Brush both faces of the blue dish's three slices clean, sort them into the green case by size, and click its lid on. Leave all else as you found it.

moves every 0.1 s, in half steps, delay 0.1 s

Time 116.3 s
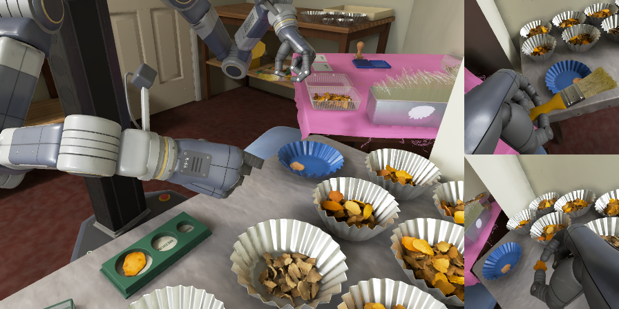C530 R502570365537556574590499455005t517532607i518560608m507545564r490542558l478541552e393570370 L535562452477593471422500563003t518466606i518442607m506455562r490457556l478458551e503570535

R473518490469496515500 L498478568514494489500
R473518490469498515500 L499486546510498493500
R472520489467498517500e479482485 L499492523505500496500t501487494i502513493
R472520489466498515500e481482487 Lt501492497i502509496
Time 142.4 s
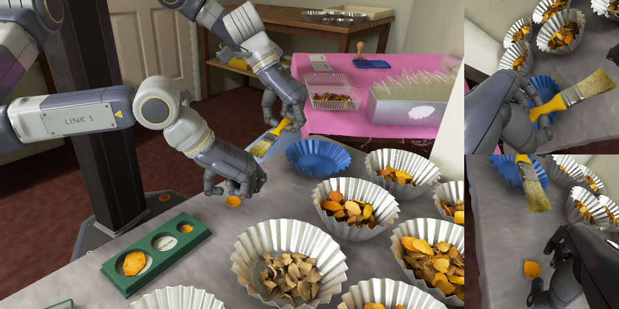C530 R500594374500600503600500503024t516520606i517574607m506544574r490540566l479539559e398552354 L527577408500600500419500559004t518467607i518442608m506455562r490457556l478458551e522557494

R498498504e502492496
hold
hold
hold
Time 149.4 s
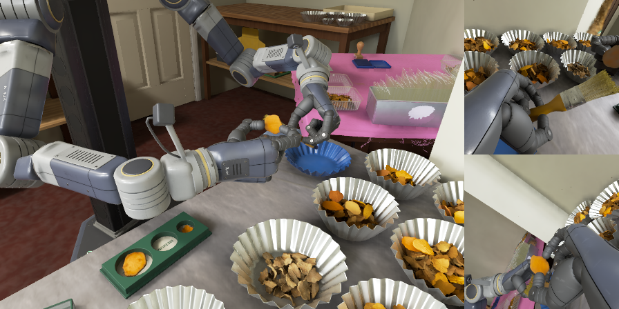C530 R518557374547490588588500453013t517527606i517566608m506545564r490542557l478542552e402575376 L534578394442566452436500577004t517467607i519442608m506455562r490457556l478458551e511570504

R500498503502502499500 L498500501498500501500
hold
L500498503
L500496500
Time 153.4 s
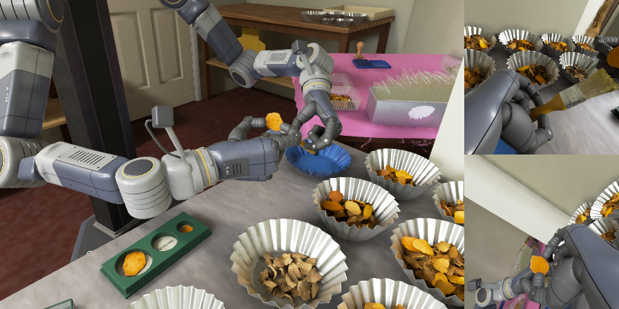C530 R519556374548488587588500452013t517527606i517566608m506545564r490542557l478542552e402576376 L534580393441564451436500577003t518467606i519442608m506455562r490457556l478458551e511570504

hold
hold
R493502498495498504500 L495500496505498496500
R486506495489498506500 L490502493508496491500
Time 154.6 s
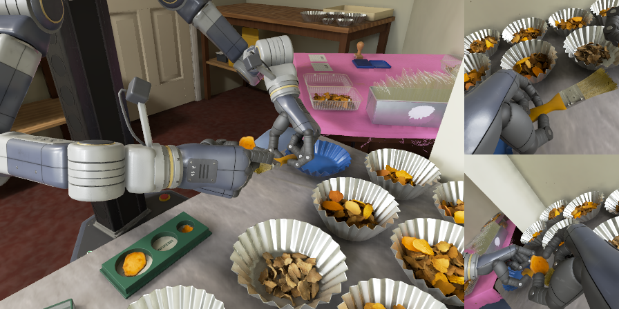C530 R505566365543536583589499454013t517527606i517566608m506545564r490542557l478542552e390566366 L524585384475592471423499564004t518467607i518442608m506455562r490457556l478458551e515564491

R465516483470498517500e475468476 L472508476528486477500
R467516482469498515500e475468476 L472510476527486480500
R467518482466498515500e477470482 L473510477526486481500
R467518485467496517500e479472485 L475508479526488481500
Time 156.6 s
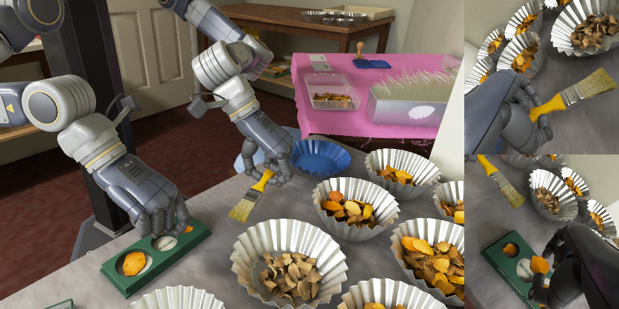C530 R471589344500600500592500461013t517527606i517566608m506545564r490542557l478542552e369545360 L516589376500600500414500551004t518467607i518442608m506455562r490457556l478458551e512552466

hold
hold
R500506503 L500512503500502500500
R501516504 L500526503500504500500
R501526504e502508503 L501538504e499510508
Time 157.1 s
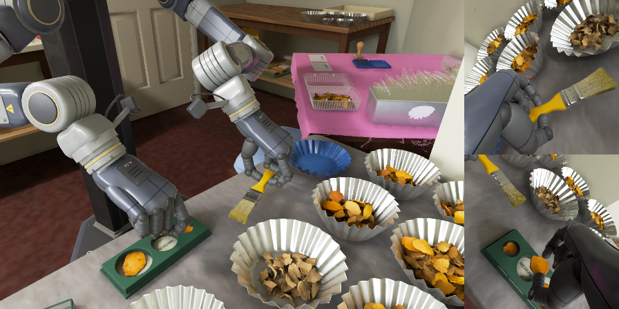C530 R471591345500600500592500461013t517527606i517566608m506545564r490542557l478542552e369546360 L516592376500600500415500552004t518467607i518442608m506455562r490457556l478458551e512554467

R501528504 L501542504500502500500
R500524503 L500536503
R498516501i501496498 L501524502t501494498i501505498
Rt500501500i500499500 L500512503t500498499i500502499
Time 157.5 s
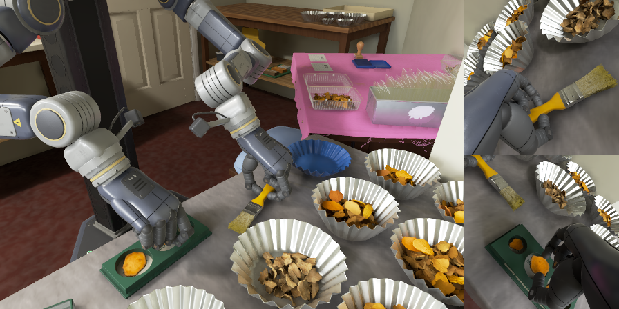C530 R472596345500600500592500461013t517527606i517566608m506545564r490542557l478542552e369548361 L516599377500600501415500553004t518467606i518442608m506455562r490457556l478458551e511556468

R500500503t500499500i500501500 Lt500501500i500499500
Rt500497500i500502500 Lt500502500i500498500
Rt500496500i500504500 Lt500504501i500497500
Ri499504500 Lt500505501i499496500
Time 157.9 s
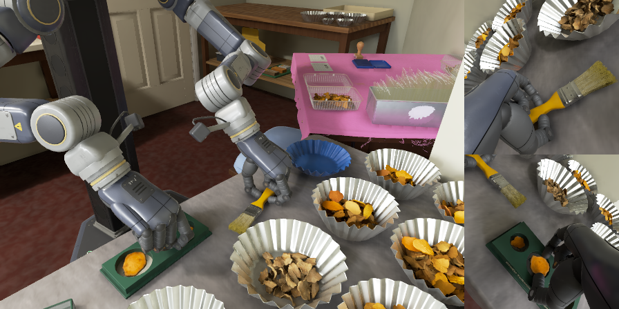C530 R471597345500600500592500461016t517525606i517567608m506545564r490542557l478542552e369549361 L516600377500600500415500553006t518469607i518440607m506455562r490457556l478458551e511556468

Lt499509501i498491500m500501505r500502504l500502504
Ri499502500 Lt499509501i498491500m500502507r500501504l500501503
L498500501t499507500i499492500m500502507r500502507l501502506
Li499495500m500500506l501500503
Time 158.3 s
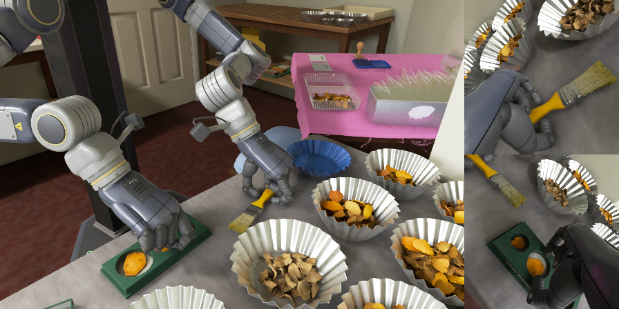C530 R472597345500600500592500461020t517523607i517571608m506545564r490542557l478542552e369548361 L516600377500600500415500553018t517477607i517431607m506456568r490458559l478459554e511556468

L498498501t500500499i500499501m500500505r500501506l501501505
R501488502 L501488502t500494498i501505499m500500502r500500502l500501502
R501474502 L501476502t501488497i502511497m500500498r500500499l500500499
R500462503m500499504r500498502l500499502 L500464503t501484495i502515493m500500497r500500497
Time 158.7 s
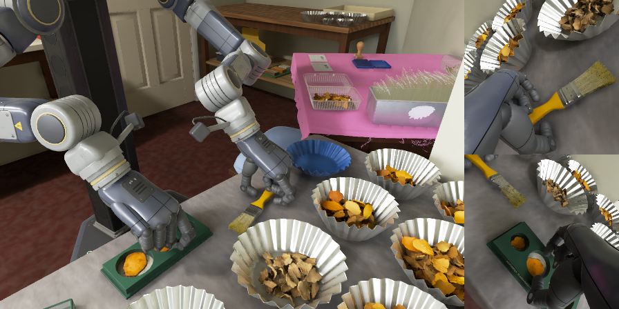C530 R472595345500600500592500461020t517523607i517572608m506545564r490542557l478542552e369547361 L517599377500600501415500553016t517475605i517432607m506457573r490460565l479461558e511555468

R500456503m500499507r500499504l501497503 L500454503t501488497i501511496m500500497r500500497l501499497
R498458501m500499507l501498504 L500446503t500507503i499492504m500500502r500500502l501501503
R500468503m500500505r500500502l500499502 L498442501i498489505m500500502r500500502l500501503e513474491
R500484503m500500503r500500502l500500502 L498454501i498490504m500500502r500500502
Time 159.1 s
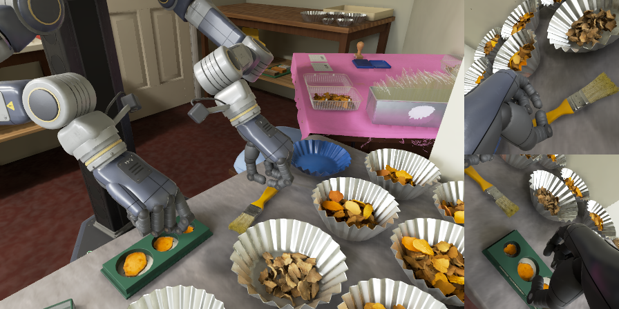C530 R472587345500600500592500461020t517523607i517572608m506544571r490541561l479539555e369544359 L516589377500600500415500553005t518468605i518437606m506457571r490460564l479461558e513551466

Rm500500502r500500502l500500502 L501468502m500500502r500500502l500500501
Rr500500502 L500484503m500500502
Rm500500501r500500502l500500502 L500494503
R500498503r500500502
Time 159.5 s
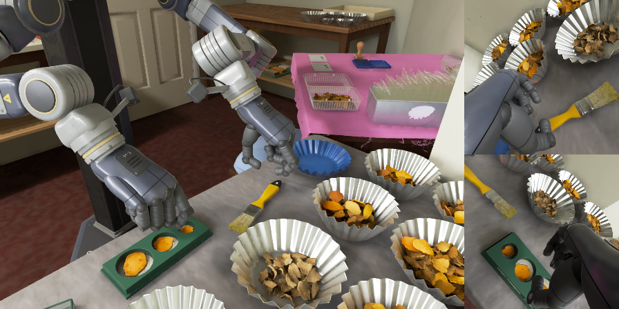C530 R472585345500600500592500461020t517523607i517572608m506543574r490541564l478539558e369544359 L516583377500600500415500553015t518474606i517431608m506457574r490460566l479461559e514549465

Rr500500502l501500502
hold
Rt500498504i500503506m500500504r500499502
Rt500489513i500514515m499503521r500497512l501498505
Rt502477517i501526516m498525542r498512541l501500525
Rt498470511i503528508m498548543r497542553l497523545
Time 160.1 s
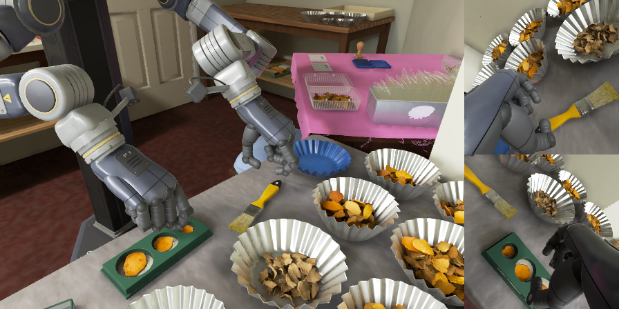C530 R472585345500600500592500461032t517516616i516582620m506544589r490538574l479537563e369544358 L517583377500600500415500553015t518474606i517431608m506457574r490460566l479461559e514549465

Rt499477504i505517502m499557527r498564539l492559538
Rt498489500i504507500m500534510r500547515l492559517
Rt499496499i502502500m500519500r501524500l496541496
Rm500507499r500512498l500514495
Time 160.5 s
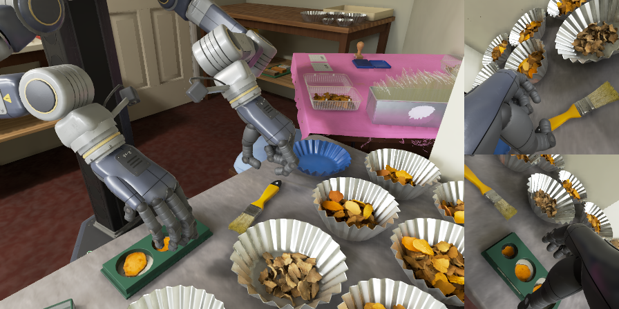C530 R472585345500600500592500461096t516489624i521606624m504601626r488597623l472594607e369544358 L517583377500600500415500553015t518474606i517431608m506457574r490460566l479461559e514549465

Rl500507497
R495494496500502500500t499505501i500499500m500499500r500499500l501499501e496490498 L502498506
R486488488500506500500t499510502i500497501r500495500 L509498516
R473480473498514501500t500504501m500497500r500497500l500498501 L518500531
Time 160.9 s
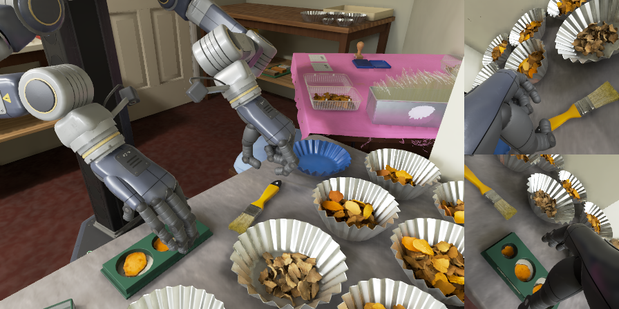C530 R471585344500600500592500460096t515491624i521604625m504605625r488604622l472602604e368542359 L517583377500600500415500553015t518474606i517431608m506457574r490460566l479461559e514550467

R456468458498522501500t500502501i500496501m500499500r500499500 L528500544
R444468444500528500500t500505501i500494501m500499500 L534498552
R437476435500532500500t500501500i500499500e463486517 L536498556
R433484430500534500500t500504500i500499500m500498500e464488519 L531498549
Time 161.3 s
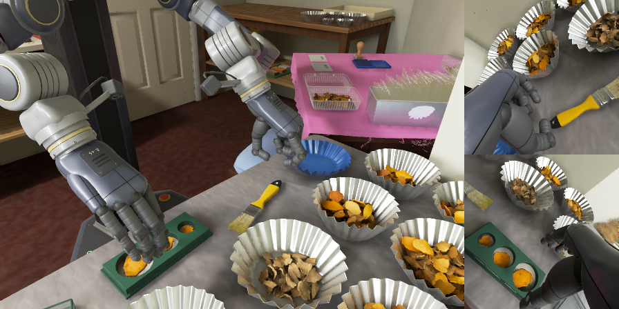C530 R461579333500600500583500444088t515497625i521599626m504603625r488601622l472600604e361540362 L523583387500600500415500553015t518474606i517431608m506457574r490460566l479461559e518554477

R431492429500536500500t500495499i500502500m500497500e470494520 L522500536
R431500429500534500500t500496499i500501500e477500519 L513500521
R432504428498534501500e482500516
R435510431498534501500e487502512
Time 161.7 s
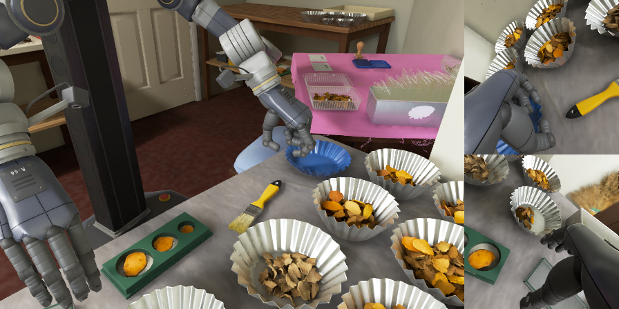C530 R446578317500600501566500424091t515494625i521600626m504601625r488601622l472600604e355539366 L528583393500600500415500553015t518474606i517431608m506457574r490460566l479461559e519555482

R438518436500532500500e491506512
R449518448500526500500e496508508
R465514466498518501500e498506504 L500498503
R480508483498510501500
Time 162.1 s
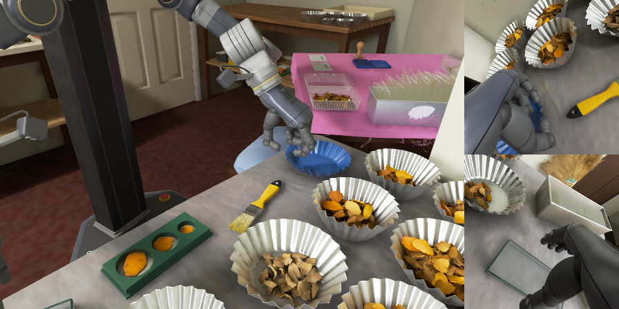C530 R433582304500600501547501412092t515493624i521601626m504600625r488601622l472600604e354540368 L528583393500600500415500553015t518474606i517431608m506457574r490460566l479461559e519555481

hold
R498498501
hold
hold
R501512502t500501500i500499500m500499500r500499500l500499501
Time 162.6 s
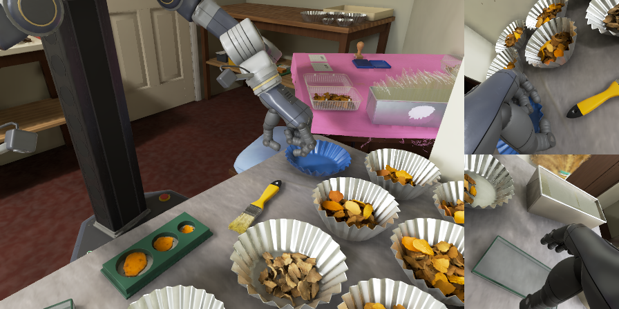C530 R432583302500600500545500411092t515493624i521601626m504600625r488601622l472600604e354540368 L528583393500600500415500553015t518474606i517431608m506457574r490460566l479461559e519555481

R501526502
R501538504r500499500
R500546503
R500542503
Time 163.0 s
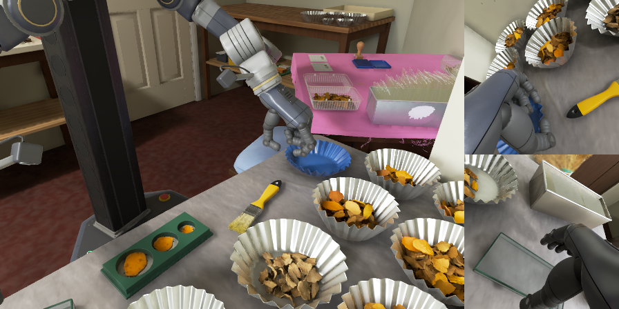C530 R432590302500600500545500411090t515494624i521599626m504600625r488600622l472598605e355545370 L528583393500600500415500553015t518474606i517431608m506457574r490460566l479461559e519555481

R500530503
R500514503e501502502
hold
hold
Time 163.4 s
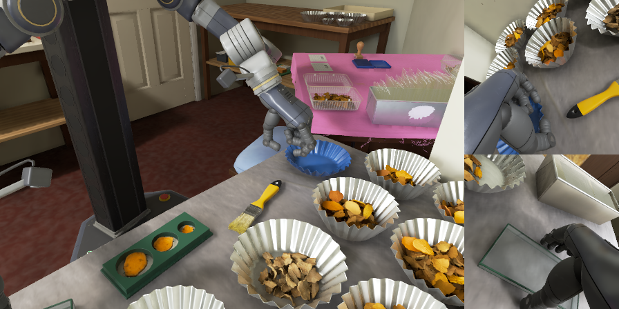C530 R432596302500600500545500411090t515495624i521599626m504600625r488600622l472598606e355547371 L528583393500600500415500553015t518474606i517431608m506457574r490460566l479461559e519555481

Rt500505500i500497500m500496500r500496500l500496502
Rt500506500i500496500m500495500r500495500
Rt500505500m500495500r500495500l500496502
Rt500505500i500497500m500495500r500495500l500496502
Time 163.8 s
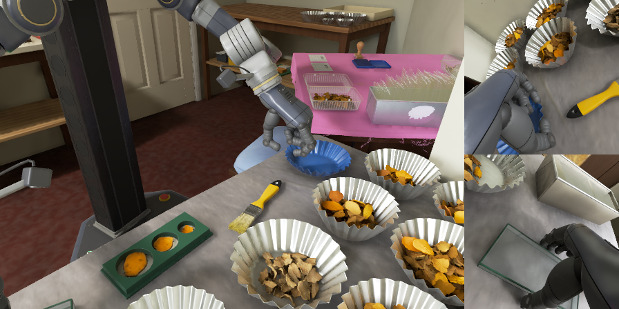C530 R432595302500600500545500411081t515500624i521596626m504596625r488596622l472595607e355547371 L528583393500600500415500553015t518474606i517431608m506457574r490460566l479461559e519555481

Rt500505500i500497500m500495500r500495500l500496502
Rt500505500i500497500m500495500r500495500l500496501
Rt500505500i500497500m500495500r500495500l500495501
Rt500501500i500497500m499500500r500495500l500497500
